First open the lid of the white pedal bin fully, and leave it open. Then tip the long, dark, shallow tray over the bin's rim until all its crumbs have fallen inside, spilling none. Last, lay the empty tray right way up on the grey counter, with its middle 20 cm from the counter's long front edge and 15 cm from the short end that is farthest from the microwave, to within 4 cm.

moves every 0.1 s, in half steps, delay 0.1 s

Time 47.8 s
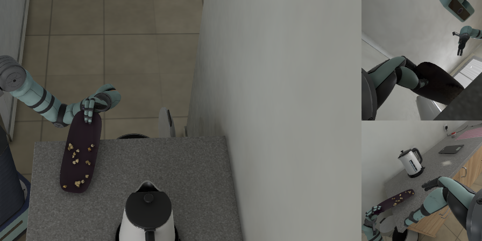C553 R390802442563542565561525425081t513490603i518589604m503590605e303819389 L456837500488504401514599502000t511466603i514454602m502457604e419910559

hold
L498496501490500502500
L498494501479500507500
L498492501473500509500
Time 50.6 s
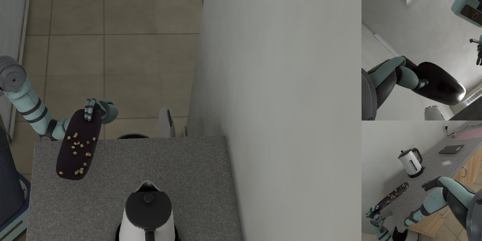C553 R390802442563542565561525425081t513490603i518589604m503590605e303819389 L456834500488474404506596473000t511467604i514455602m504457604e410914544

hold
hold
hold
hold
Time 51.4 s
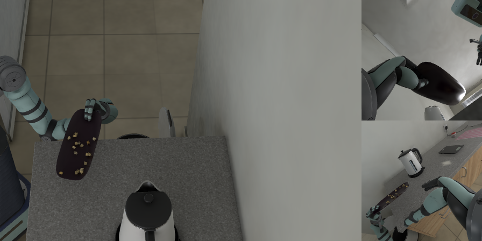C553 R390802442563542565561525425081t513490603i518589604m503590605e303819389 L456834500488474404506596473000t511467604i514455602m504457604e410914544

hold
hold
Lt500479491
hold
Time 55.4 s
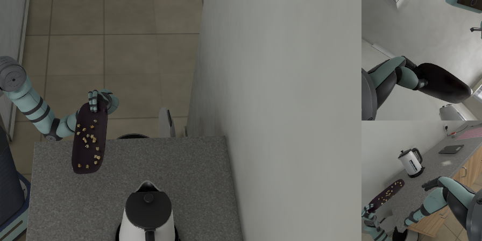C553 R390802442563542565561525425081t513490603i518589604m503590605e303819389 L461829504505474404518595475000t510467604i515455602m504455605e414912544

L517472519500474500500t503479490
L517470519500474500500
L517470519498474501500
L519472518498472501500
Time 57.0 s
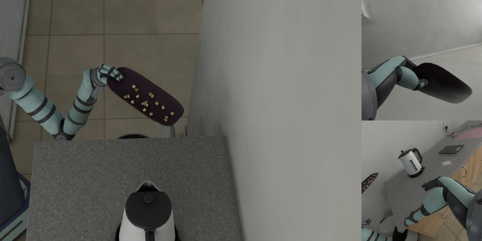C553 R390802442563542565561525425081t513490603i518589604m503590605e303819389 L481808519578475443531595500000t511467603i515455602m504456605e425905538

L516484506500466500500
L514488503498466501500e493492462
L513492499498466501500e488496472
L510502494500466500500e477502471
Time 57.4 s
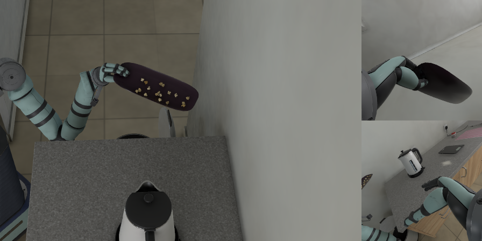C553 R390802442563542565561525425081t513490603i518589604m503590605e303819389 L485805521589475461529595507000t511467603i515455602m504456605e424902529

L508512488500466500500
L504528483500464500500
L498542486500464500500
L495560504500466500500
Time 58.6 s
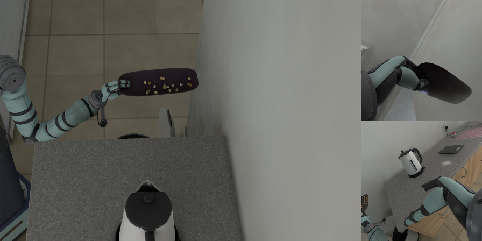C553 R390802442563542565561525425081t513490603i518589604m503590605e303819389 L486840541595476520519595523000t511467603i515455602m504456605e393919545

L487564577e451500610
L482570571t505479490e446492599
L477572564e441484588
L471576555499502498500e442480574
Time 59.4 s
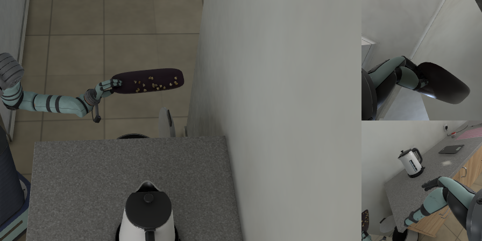C553 R390802442563542565561525425081t513490603i518589604m503590605e303819389 L475873568595477519519596522000t512467603i515455602m504456605e367914583

L458576520500508500500e479466559
L459576515498508501500e488470549
L459574511500508500500e492478534
L457572507500508500500e491488515
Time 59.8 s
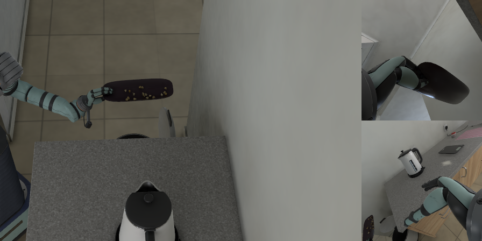C553 R390802442563542565561525425081t513490603i518589604m503590605e303819389 L467888572596477514520596521000t512467603i515455602m504456604e361907595

L458570503500508500500
L458568498500510500500
L459566496500510500500e503500503
L459564496500510500500e508500503
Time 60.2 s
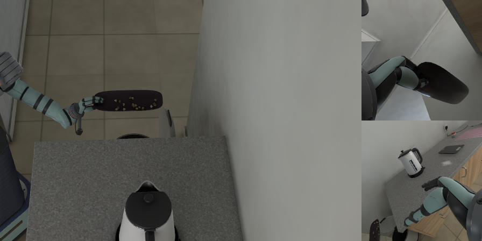C553 R390802442563542565561525425081t513490603i518589604m503590605e303819389 L456907572597477507521596520000t512467603i515455602m504457604e357905596

L461562495500508500500e505506491
L463556494500508500500e510508494
L466552491500508500500e514508496
L473544492500508500500t502479490
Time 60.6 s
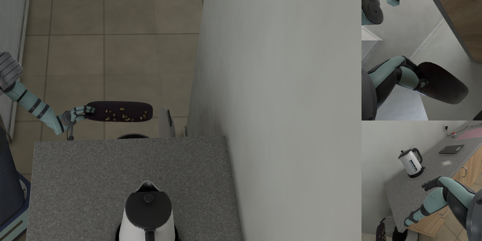C553 R390802442563542565561525425081t513490603i518589604m503590605e303819389 L447920571597478501522596518000t512467603i515455602m504457604e358906596

L477534492499506498500
L481526495499504498500
L485520495500504500500e509504496
L490510498e510500502
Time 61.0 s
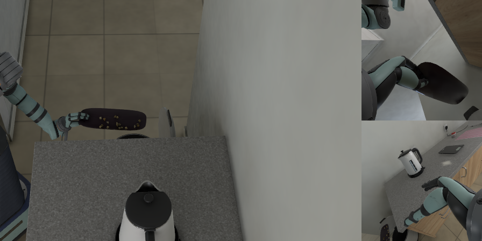C553 R390802442563542565561525425081t513490603i518589604m503590605e303819389 L442929570597477497523596517000t512467603i515455602m504457604e359908593

hold
hold
hold
hold
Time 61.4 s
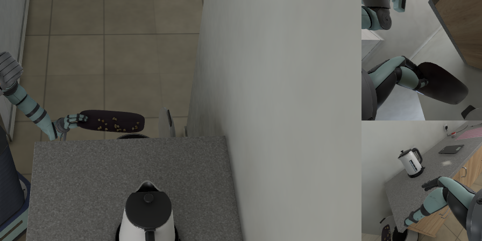C553 R390802442563542565561525425081t513490603i518589604m503590605e303819389 L441931569597478496523596517000t512467603i515455602m504457604e360907594

hold
L501498502
hold
hold
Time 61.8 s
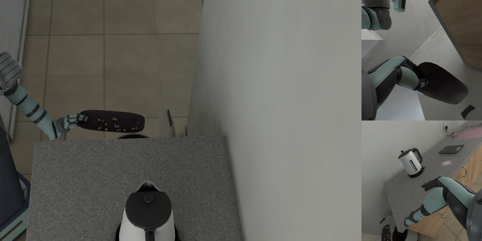C553 R390802442563542565561525425081t513490603i518589604m503590605e303819389 L441931569597478496523596517000t512467603i515455602m504457604e360908594

hold
hold
hold
hold
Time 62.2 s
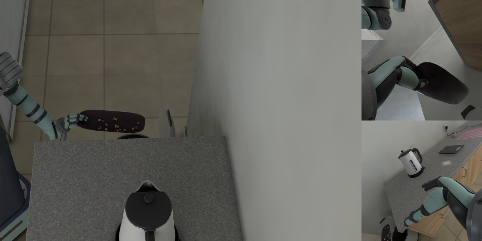C553 R390802442563542565561525425081t513490603i518589604m503590605e303819389 L441931569597478496523596517000t512467603i515455602m504457604e360908594

hold
hold
hold
hold
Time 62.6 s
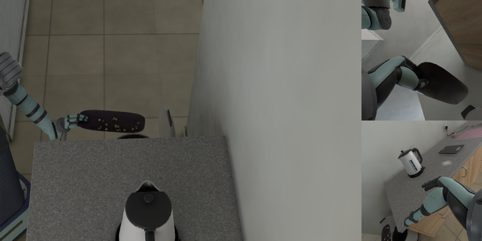C553 R390802442563542565561525425081t513490603i518589604m503590605e303819389 L441931569597478496523596517000t512467603i515455602m504457604e360908594

hold
hold
hold
hold
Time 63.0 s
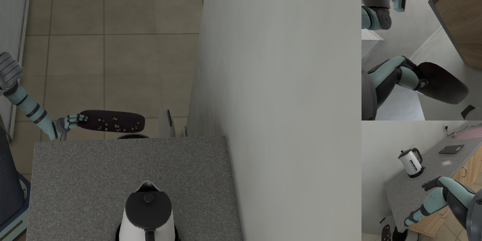C553 R390802442563542565561525425081t513490603i518589604m503590605e303819389 L441931569597478496523596517000t512467603i515455602m504457604e360908594

hold
hold
hold
hold
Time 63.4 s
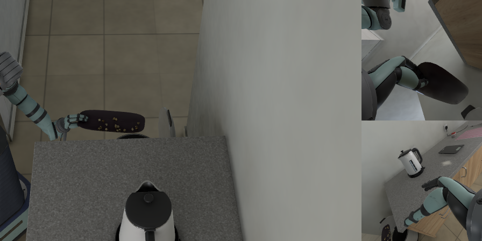C553 R390802442563542565561525425081t513490603i518589604m503590605e303819389 L441931569597478496523596517000t512467603i515455602m504457604e360908594

hold
hold
hold
hold
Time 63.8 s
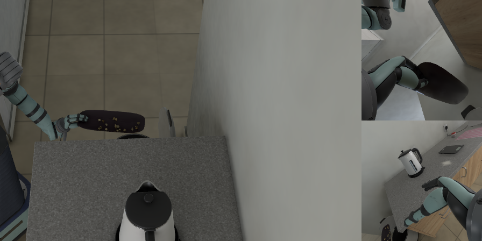C553 R390802442563542565561525425081t513490603i518589604m503590605e303819389 L441931569597478496523596517000t512467603i515455602m504457604e360908594

hold
hold
hold
hold
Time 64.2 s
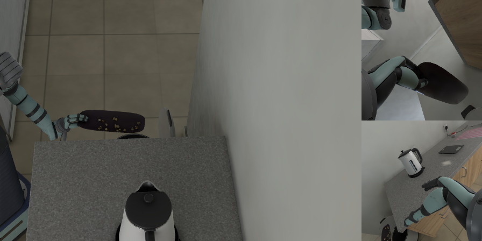C553 R390802442563542565561525425081t513490603i518589604m503590605e303819389 L441931569597478496523596517000t512467603i515455602m504457604e360908594

hold
hold
hold
hold
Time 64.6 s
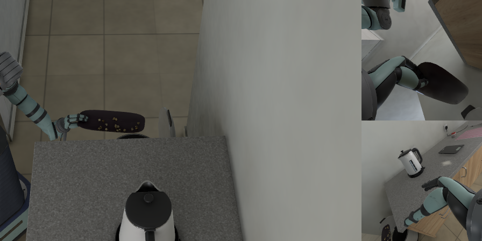C553 R390802442563542565561525425081t513490603i518589604m503590605e303819389 L441931569597478496523596517000t512467603i515455602m504457604e360908594

hold
hold
hold
hold
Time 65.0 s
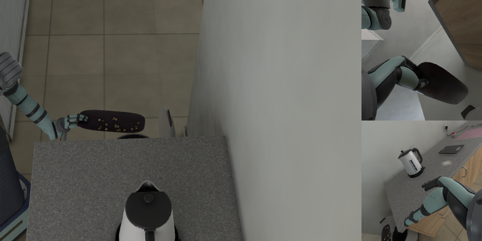C553 R390802442563542565561525425081t513490603i518589604m503590605e303819389 L441931569597478496523596517000t512467603i515455602m504457604e360908594

hold
hold
hold
hold
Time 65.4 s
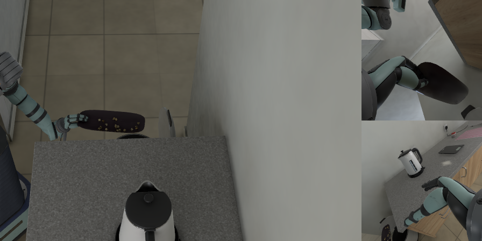C553 R390802442563542565561525425081t513490603i518589604m503590605e303819389 L441931569597478496523596517000t512467603i515455602m504457604e360908594

hold
hold
hold
hold
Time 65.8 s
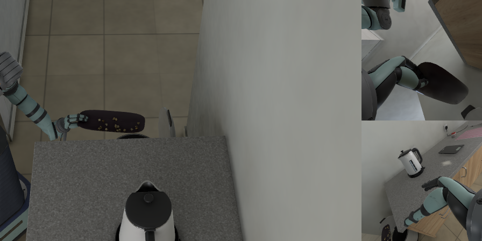C553 R390802442563542565561525425081t513490603i518589604m503590605e303819389 L441931569597478496523596517000t512467603i515455602m504457604e360908594

hold
hold
hold
hold
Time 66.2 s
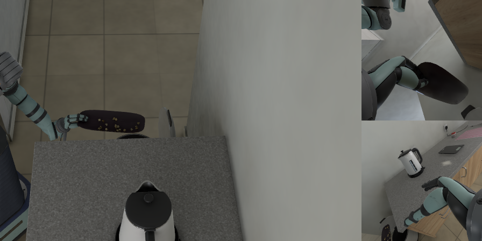C553 R390802442563542565561525425081t513490603i518589604m503590605e303819389 L441931569597478496523596517000t512467603i515455602m504457604e360908594

hold
hold
hold
hold
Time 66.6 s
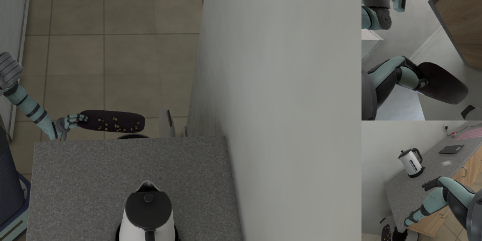C553 R390802442563542565561525425081t513490603i518589604m503590605e303819389 L441931569597478496523596517000t512467603i515455602m504457604e360908594

hold
hold
hold
hold
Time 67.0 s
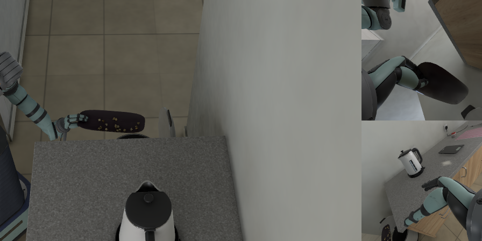C553 R390802442563542565561525425081t513490603i518589604m503590605e303819389 L441931569597478496523596517000t512467603i515455602m504457604e360908594

L500512500496498502500
L499528498493496505500
L497544497490494508500e519516479
L488558498488494514500e521516478
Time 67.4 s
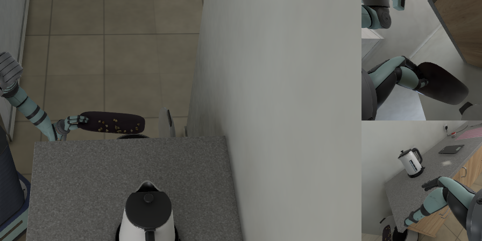C553 R390802442563542565561525425081t513490603i518589604m503590605e303819389 L441933569598479497521596515000t512467603i515455602m504457604e361909591

L475572497491496519500e511518469
L464580498495496524500e502516464
L463574494499494529500
L469558489501492532500
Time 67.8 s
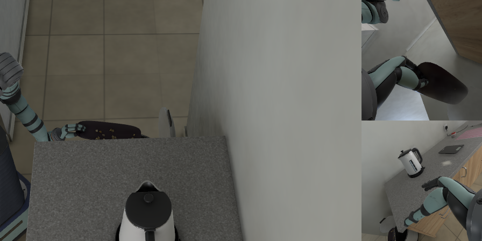C553 R390802442563543565561525425081t513490603i518589604m503590605e303819389 L437948569600491502509599509000t512467603i515455602m504457604e364913585

L487536484501490532500e476492506
L504512479499488533500e478484525
L518496475497486534500e482480534
L527486478497488534500e490478537
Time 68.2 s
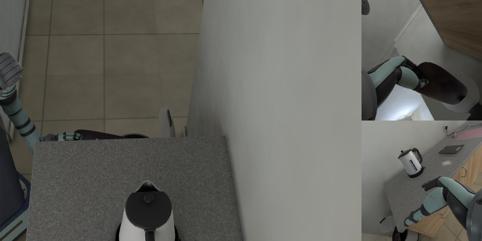C553 R390802442563542565561525425081t513490603i518589604m503590605e303819389 L433961565598518510482598509000t512467603i515455602m504457604e359912586

L535484485497496534500
L544484497497504534500
L548486506497510534500e507474547
L549486512496514532500
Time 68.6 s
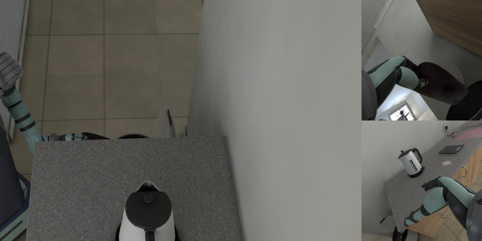C553 R390802442563542565561525425081t513490603i518589604m503590605e303819389 L441959562589543513456590505000t512467603i515455602m504457604e358907594

L548488517497518529500
L547490519500520530500
L548490521502520530500
L549490523501522528500
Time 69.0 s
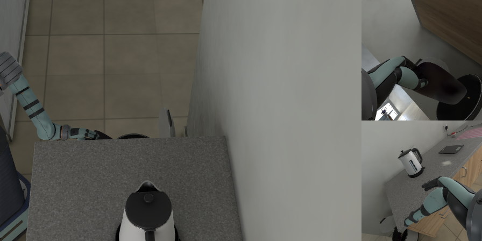C553 R390802442563542565561525425081t513490603i518589604m503590605e303819389 L450959564579561504439578509000t512467603i515455602m504457604e364900606

L549490523503522527500
L547490524505522526500
L545492524505522526500
L543492525504520524500
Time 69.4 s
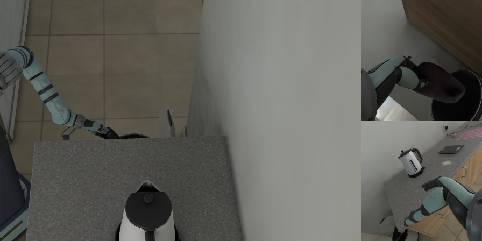C553 R390802442563542565561525425081t513490603i518589604m503590605e303819389 L461958570561579492424561524000t512467603i515455602m504457604e376890617

L537494521504518520500
L529494516504514516500
L521494513505510511500
L515494511504508509500
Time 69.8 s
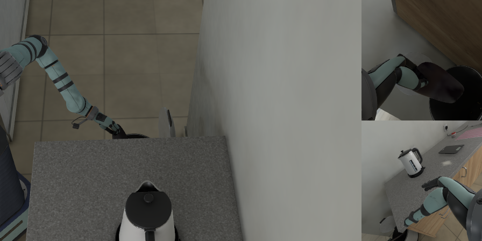C553 R391802442563543565561525425081t513490603i518589604m503590605e303819389 L469958574546588487420548536000t512467603i515455602m504457604e390880622

hold
L501496502
hold
hold
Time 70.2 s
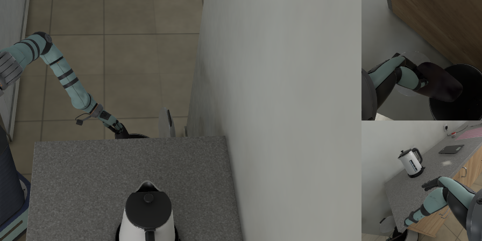C553 R391802442563543565561525425081t513490603i518589604m503590605e303819389 L471958575542590487419543540000t512467603i515455602m504457604e393877623

L500496500
hold
hold
hold
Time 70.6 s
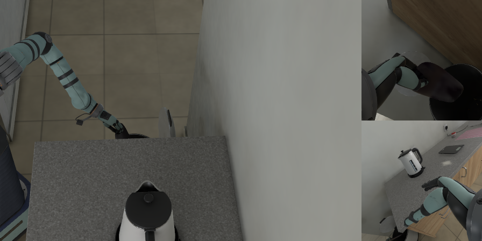C553 R391802442563543565561525425081t513490603i518589604m503590605e303819389 L472958575542590487419544539000t512467603i515455602m504457604e393877623

hold
hold
hold
hold
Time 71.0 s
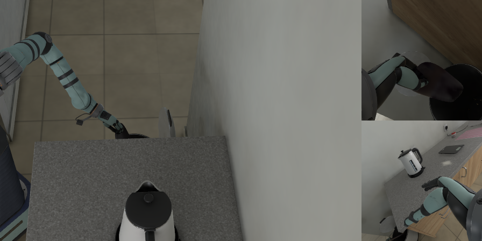C553 R391802442563543565561525425081t513490603i518589604m503590605e303819389 L472958575542590487419544539000t512467603i515455602m504457604e393877623

L498496501
hold
hold
hold
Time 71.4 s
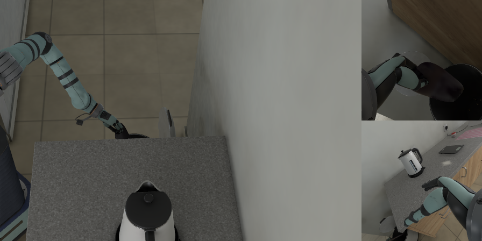C553 R391802442563543565561525425081t513490603i518589604m503590605e303819389 L472958575542590487419544539000t512467603i515455602m504457604e393877623

hold
hold
hold
hold
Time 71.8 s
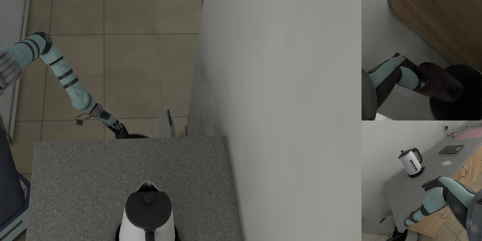C553 R391802442563543565561525425081t513490603i518589604m503590605e303819389 L472958575542590487419544539000t512467603i515455602m504457604e393877623

L498496501500502500500t501478490m500512493
hold
hold
hold
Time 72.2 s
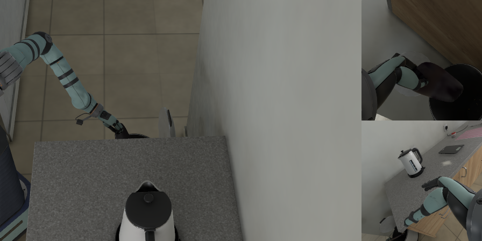C553 R391802442563543565561525425081t513490603i518589604m503590605e303819389 L472958575542590487419543540000t512467603i515455602m504457604e393877623

hold
hold
hold
hold
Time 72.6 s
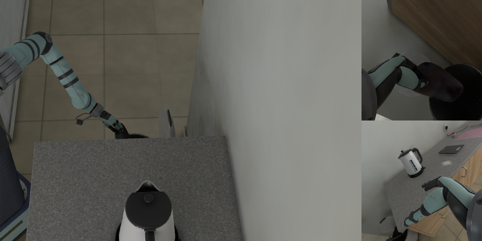C553 R391802442563543565561525425081t513490603i518589604m503590605e303819389 L472958575542590487419543540000t512467603i515455602m504457604e393877623

hold
hold
hold
hold
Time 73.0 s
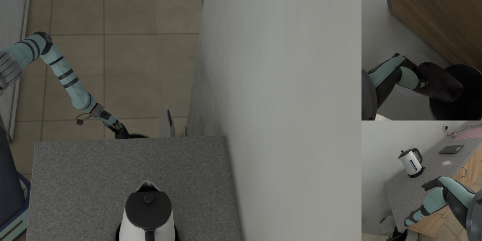C553 R391802442563543565561525425081t513490603i518589604m503590605e303819389 L472958575542590487419543540000t512467603i515455602m504457604e393877623

hold
hold
hold
hold
